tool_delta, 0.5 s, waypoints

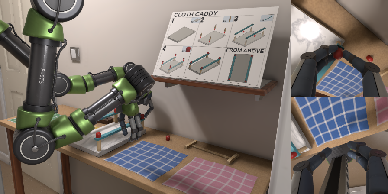R -57 355 851, 2 99 13, 61 9 -79, 34, tips 0 -26 146, 12 25 147, -12 25 147. L -11 400 1216, 0 100 1, 99 0 -12, 9, tips 0 14 144, 12 -12 146, -12 -14 146. Base. Camera 501, 0 24 97, 100 -1 0

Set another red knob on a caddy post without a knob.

R500500500500500500501t500500500i500500500m500500500 L499498506500500500491t500477488i500518492m500523488 B500500500
